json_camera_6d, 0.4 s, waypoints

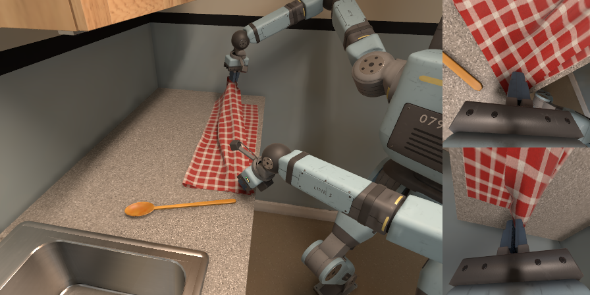R 57 -319 1183, -14 73 67, -90 19 -39, 3. L 72 109 782, -40 47 79, 72 -38 59, 0. Camera 1456, 2 -83 -56
{"right": {"position": [0.057, -0.319, 1.183], "rotation": [0.416, 0.654, -0.632, -0.899, 0.192, -0.393], "gripper": 0.003}, "left": {"position": [0.072, 0.109, 0.782], "rotation": [-0.573, -0.797, 0.189, 0.718, -0.377, 0.585], "gripper": 0.000}}

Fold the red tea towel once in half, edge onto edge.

{"right": {"position": [0.109, -0.273, 1.225], "rotation": [0.498, 0.665, -0.556, -0.852, 0.259, -0.454], "gripper": 0.006}, "left": {"position": [0.071, 0.113, 0.785], "rotation": [-0.575, -0.795, 0.192, 0.717, -0.377, 0.586], "gripper": 0.000}}
